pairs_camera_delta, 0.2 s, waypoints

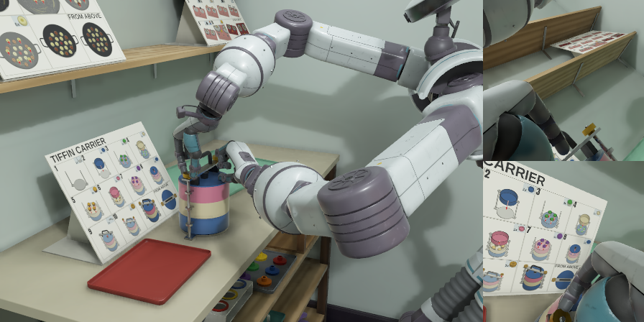R -140 26 1402, -2 96 28, -54 -24 81, 9, tips 18 38 152, 24 79 154, 9 54 80. L -54 26 1462, -52 33 79, 19 94 -28, 3, tips 21 -41 153, 24 -75 155, 9 -54 93. Base. Camera 635, 1 -96 -29

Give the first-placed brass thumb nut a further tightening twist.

R: position x=+0 y=+1 z=+1 rotation rx=+0.4 ry=+0.4 rz=-0.3 grip=-9 thumb thumb_x=+6 thumb_y=+15 thumb_z=-4 index index_x=+2 index_y=-13 index_z=-4 middle middle_x=+0 middle_y=+0 middle_z=+0 | L: position x=+0 y=+6 z=+3 rotation rx=-0.3 ry=+0.0 rz=-0.5 grip=+18 thumb thumb_x=+1 thumb_y=+17 thumb_z=+3 index index_x=-1 index_y=+0 index_z=+0 middle middle_x=-1 middle_y=+0 middle_z=+0 | base forward=+0 left=+0 turn_left=+0.0
